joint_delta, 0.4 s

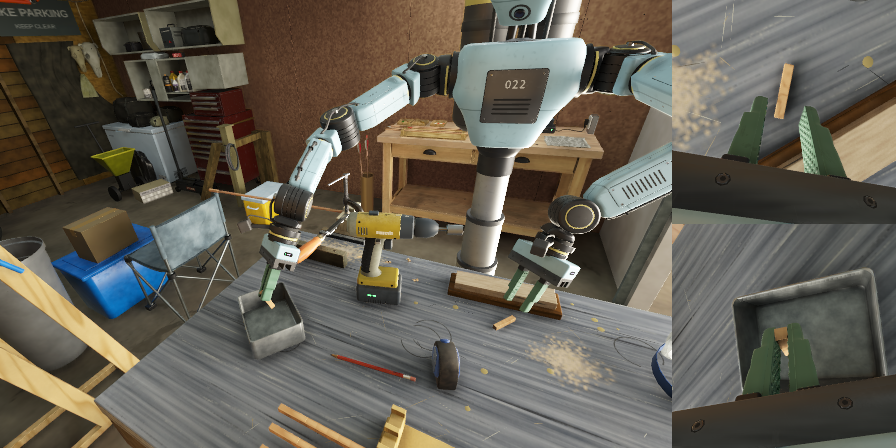R joints 67 40 -81 44 63 -43 -122, 661 -472 103, 53 -19 -83, -63 -74 -23, 9. L joints 85 22 -123 92 -120 34 46, 484 44 61, 31 -31 -90, -71 -71 0, 30. Torso joints 566. Camera 1090 -116 568, -80 -33 -50, -35 94 -6

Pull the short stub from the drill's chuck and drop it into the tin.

R474462508430513539468491 L452467490430478471508500
